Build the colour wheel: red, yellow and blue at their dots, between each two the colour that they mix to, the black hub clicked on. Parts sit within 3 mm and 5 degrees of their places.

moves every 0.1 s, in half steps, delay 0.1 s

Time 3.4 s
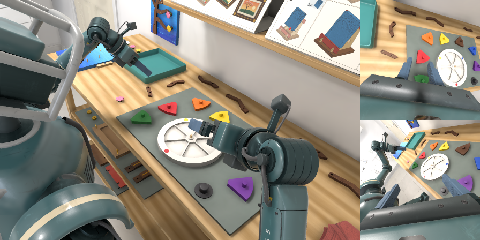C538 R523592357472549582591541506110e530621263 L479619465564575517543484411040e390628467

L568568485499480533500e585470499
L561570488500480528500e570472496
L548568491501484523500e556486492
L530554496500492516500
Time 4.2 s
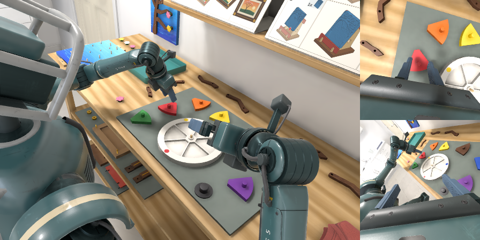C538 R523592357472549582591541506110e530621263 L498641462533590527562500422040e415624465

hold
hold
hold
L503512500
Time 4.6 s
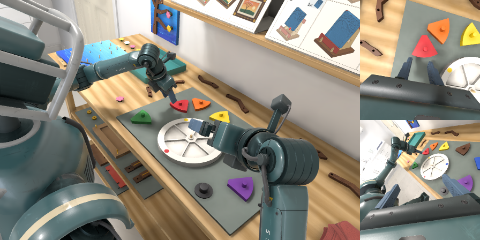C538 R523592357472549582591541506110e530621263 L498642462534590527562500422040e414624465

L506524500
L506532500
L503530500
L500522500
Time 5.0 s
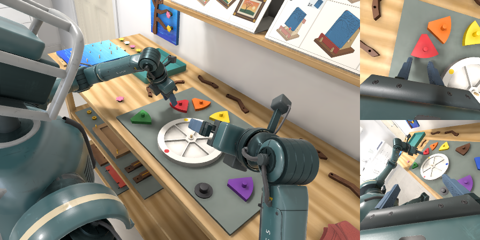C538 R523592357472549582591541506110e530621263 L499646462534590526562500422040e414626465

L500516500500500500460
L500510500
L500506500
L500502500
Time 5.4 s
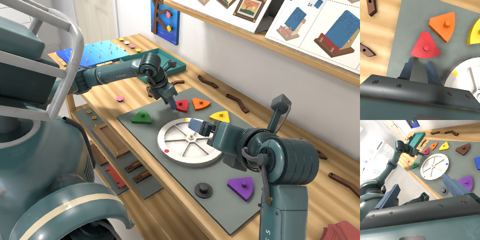C538 R523592357472549582591541506110e530621263 L499650462534590526562500422029e413628464

hold
hold
hold
hold
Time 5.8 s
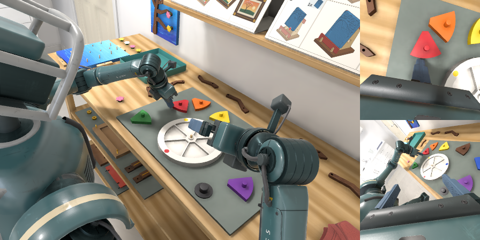C538 R523592357472549582591541506110e530621263 L499651462534590527562500422000e413628464

hold
L500500500500500500540
hold
hold
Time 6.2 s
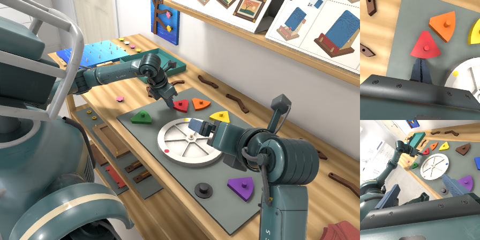C538 R523592357472549582591541506110e530621263 L499651462534590527562500422006e413628465

hold
hold
hold
hold
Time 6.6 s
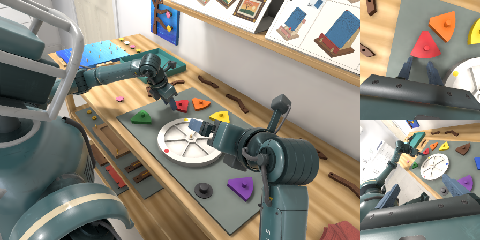C538 R523592357472549582591541506110e530621263 L499651462534590527562500422040e413628465

hold
L501494502
L504480502
L514468507
L527462514
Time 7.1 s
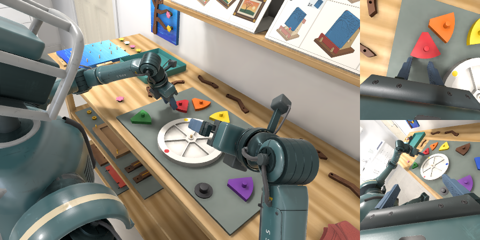C538 R523592357472549582591541506110e530621263 L499649462534590527562500422040e413627465

L535466517
L535478517
L529492512
L521500509
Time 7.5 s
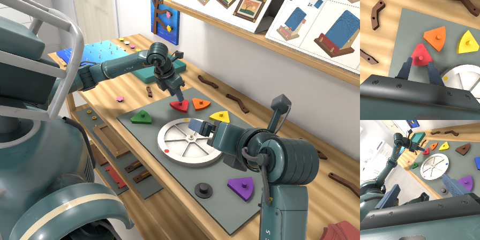C538 R523592357472549582591541506110e530621263 L506642465533590527562500422040e420623464

L512502505
L507502505
hold
hold
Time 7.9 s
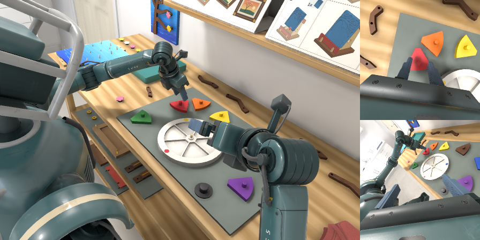C538 R523592357472549582591541506110e530621263 L509642467533590527562500422040e422622463

L500502500
L500502500
hold
L500506500
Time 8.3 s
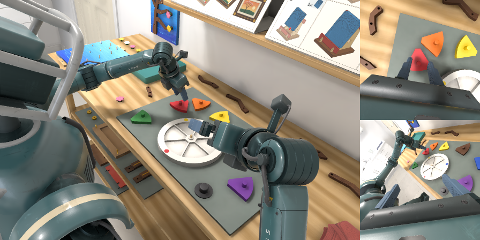C538 R523592357472549582591541506110e530621263 L509643467534590527562500422040e422622463

L500518500
L500528500
L500530500
L500524500
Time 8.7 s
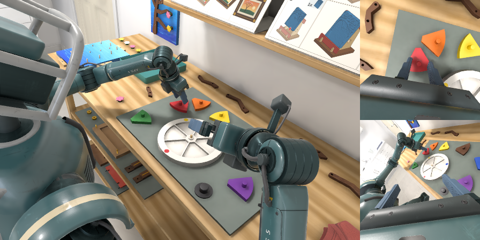C538 R523592357472549582591541506110e530621263 L509647467534590527562500422040e422624463

L500518500
L500512500498498501460
L498508501
L500504500500500500500
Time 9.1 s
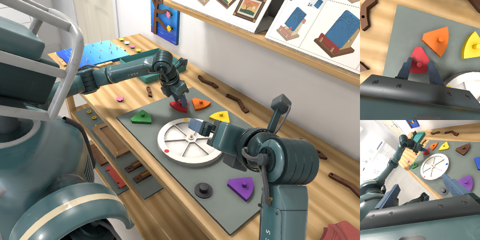C538 R523592357472549582591541506110e530621263 L509650467533591526563500422036e421626462

L500502500
hold
hold
hold
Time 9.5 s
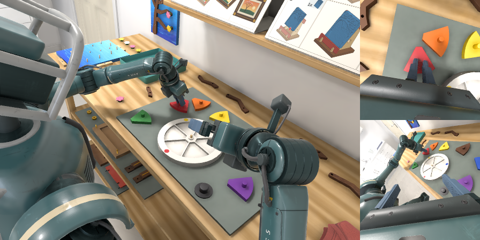C538 R523592357472549582591541506110e530621263 L509651467533590527563500422012e421626462

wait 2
L500484497
L498466488
L499448464500504500500
L500440440500508500500
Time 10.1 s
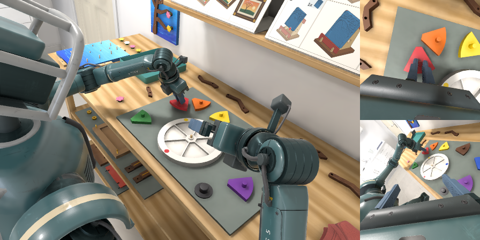C538 R523592357472549582591541506110e530621263 L508646465533590527562500422012e422625463

L499444418500510500500e523470496
L496456402500512500500e518454500
L497470393500514500500e518442500
L496480389500514500500e525444495
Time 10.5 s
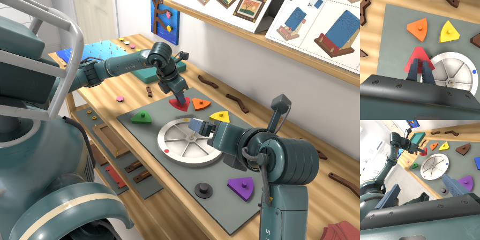C538 R523592357472549582591541506110e530621263 L508636447535590524556500417012e426618462

L496490386500514500500e526452491
L496500389500514500500e539470481
L497508390500514500500e543482477
L496520396500512500500e542482475
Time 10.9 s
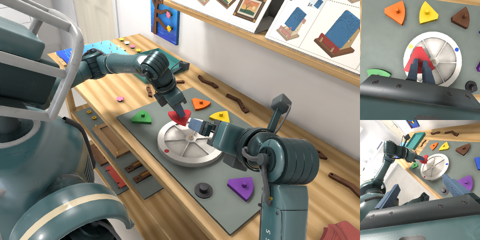C538 R523592357472549582591541506110e530621263 L507634423538590521548500412012e432608460

L496526417500510500500e533488480
L498530442500508500500e526502484
L500530466
L500522484
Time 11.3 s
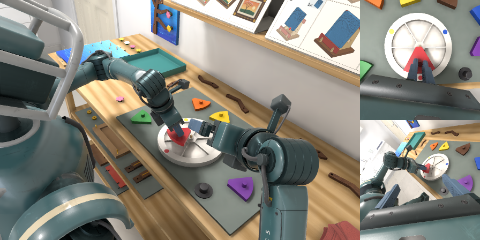C538 R523592357472549582591541506110e530621262 L506640408539590518542501409012e439606455

L499514493
L499508498
L500504500
hold
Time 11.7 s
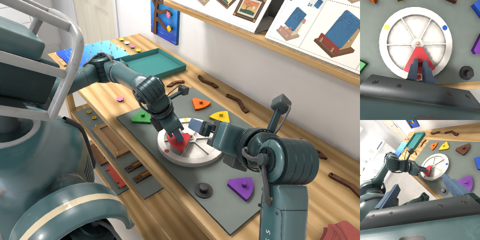C538 R523592357472549582591541506110e530621263 L506643406539590518542501409012e440608455

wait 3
L500500500
L496502498
L493504498
L492506496
L495508497
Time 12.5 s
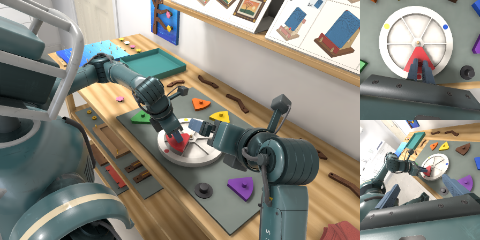C538 R523592357472549582591541506110e530621263 L505643406539590518542500409012e440608455

L497508500
L500510500
L500512500
L500512500
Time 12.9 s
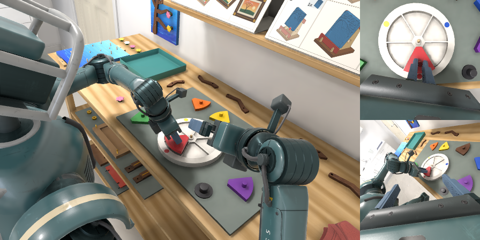C538 R523592357472549582591541506110e530621263 L504645406539590518542500409012e439609455

L500512500
L500510500
L500510500
L500510500
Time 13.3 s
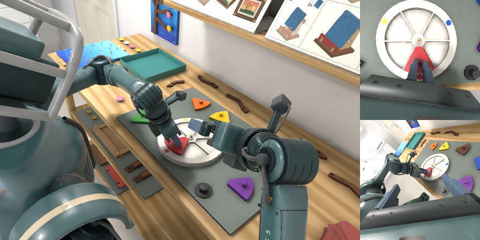C538 R523592357472549582591541506110e530621263 L504647406539590518542500409012e439611455

hold
L501506502
hold
hold
L500500500
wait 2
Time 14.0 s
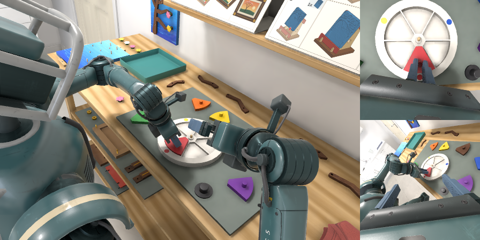C538 R523592357472549582591541506110e530621263 L504648406539590518542500409012e439611455

hold
L500500500500500500516
hold
hold
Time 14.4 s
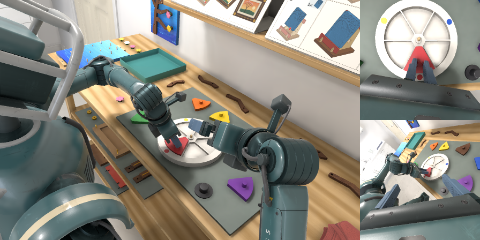C538 R523592357472549582591541506110e530621263 L504648406539590518542500409022e439611455

hold
L501496502500500500512
L501482502
L511466509
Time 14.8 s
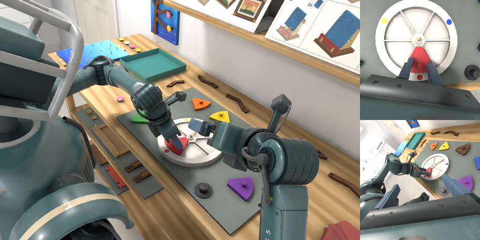C538 R523592357472549582591541506110e530621263 L504647406539590518542500409040e439611455

L530452530
L548448551499498498500
L562454568500496497500
L570468577500494497500
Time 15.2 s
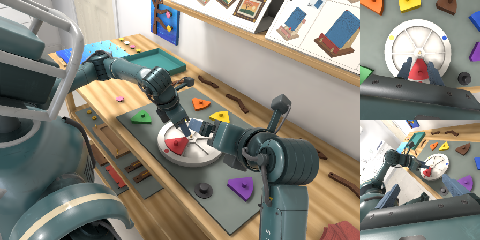C538 R523592357472549582591541506110e530621263 L511638413539590518542500409040e439606455

L575480580502494496500
L577490582502494496500
L578498584502494496500
L577508582502494496500
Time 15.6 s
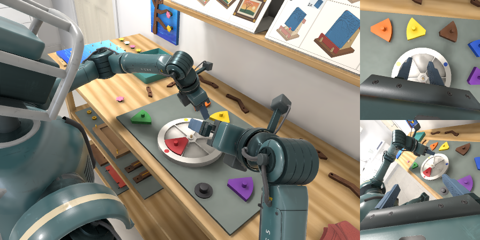C538 R523592357472549582591541506110e530621263 L527634430540589521546500411040e441604454

L574518579502494496500
L568528571
L553534554503498497500
L536536537503498497500
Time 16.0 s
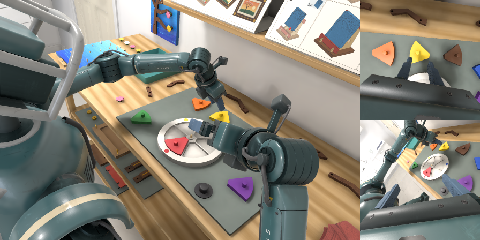C538 R523592357472549582591541506110e530621263 L542638446541588523549500413040e447604449

L521532519
L511522509
L505512503
L501508502
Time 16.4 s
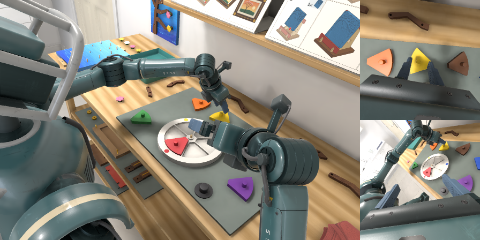C538 R523592357472549582591541506110e530621263 L546643450542588524550500413040e450606446

hold
L500502500
hold
hold
L503514503500498500500
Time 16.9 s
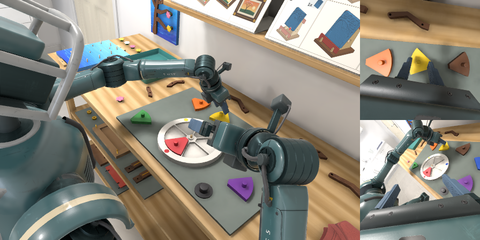C538 R523592357472549582591541506110e530621263 L546644450542588524550500413040e450607446

L507528505
L505530503
L503522500500500500460
L500514500
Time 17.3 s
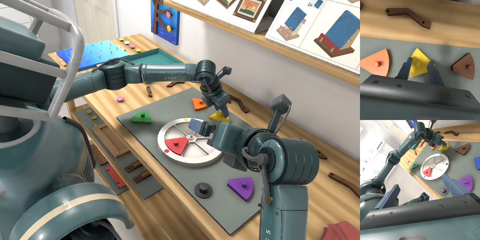C538 R523592357472549582591541506110e530621263 L547649451541588525551500414040e451609445

L501510502
hold
L500502500
hold
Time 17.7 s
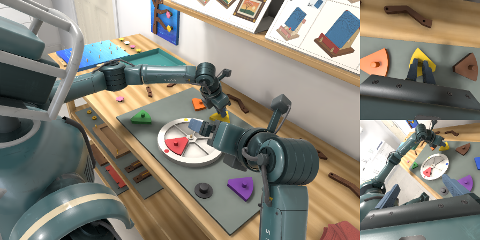C538 R523592357472549582591541506110e530621263 L547650451541588525551500414013e451610445

hold
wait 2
L499486498
L495470497
L483448489499506498500
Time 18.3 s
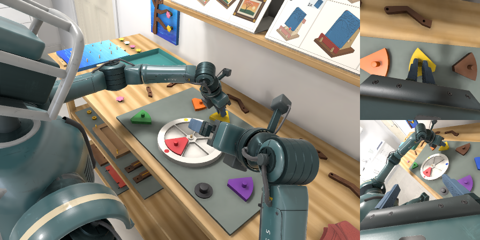C538 R523592357472549582591541506110e530621263 L547649451541588525551500414012e451610445

L466438479500510500500
L446440470500516500500
L430452460500522500500
L419470453500526500500
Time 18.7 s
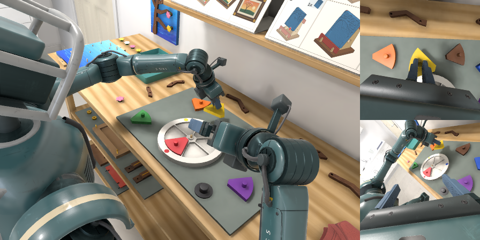C538 R523592357472549583591541506110e530621263 L538637445544587521543500410012e445605451

L415488449500526500500
L419508450498526501500
L427522457498524501500
L447532468498518501500
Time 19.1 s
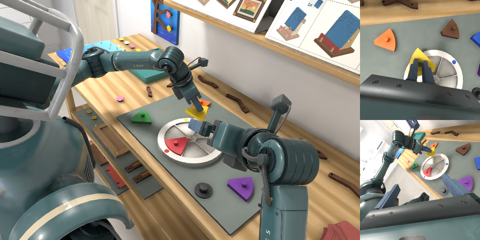C538 R523592357472549583591541506110e530621263 L521635435547587512526500403012e432606460

L466536479500510503500
L484530490500506503500
L493522495
L497514500
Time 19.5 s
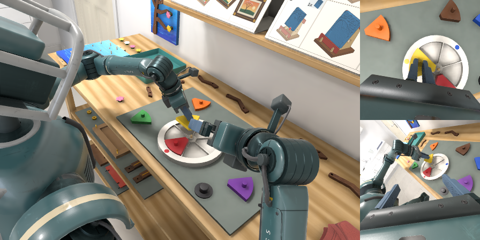C538 R523592357472549582591541506110e530621263 L515642431547588509518500402012e426610463

L500508500
L500504500
hold
hold
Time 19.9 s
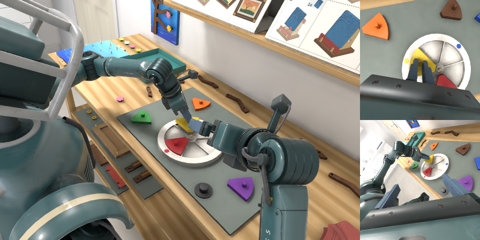C538 R523592357472549582591541506110e530621263 L515643431547588508518500402012e426611463

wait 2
L500502500
L500506500
L501508502
L501510502
L500510500
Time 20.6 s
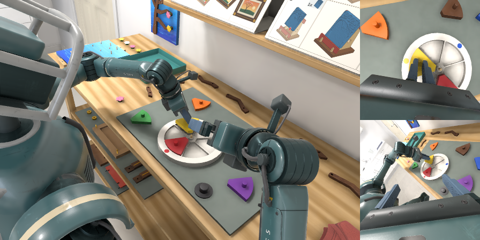C538 R523592357472549582591541506110e530621263 L515644431547588508518500402012e426612463

L500510500
L500508500
L500508500
L500510500
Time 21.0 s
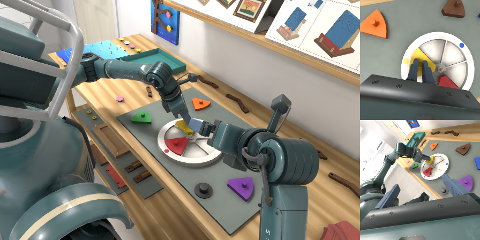C538 R523592357472549582591541506110e530621263 L515646431547588508518500402012e425613463

L500510500
L500508500
hold
hold
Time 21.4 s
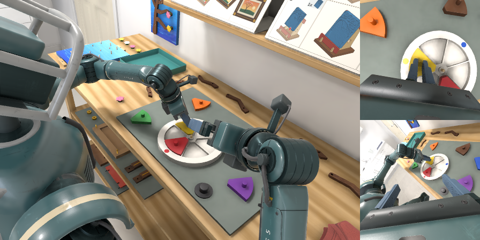C538 R523592357472549582591541506110e530621263 L515648431547588508518500402012e425614463

R515504508499500498500 L500502500500500500516
R531508518497498497460 L500500500500500500528
R551520530494494492460 L500486500
R567534540490492488460 L498468504500496500500
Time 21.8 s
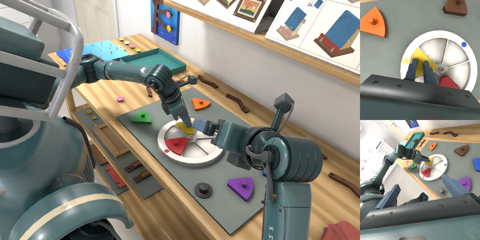C538 R526593359472550582591540506104e531621265 L515648431547588509518500402022e425614463

R580546545486490483460 L493450516500488500500
R584554547483488480460 L486442530498478501500
R585560549481486477463 L479446541498470501500
R582564548479486475500 L476456546498466501500
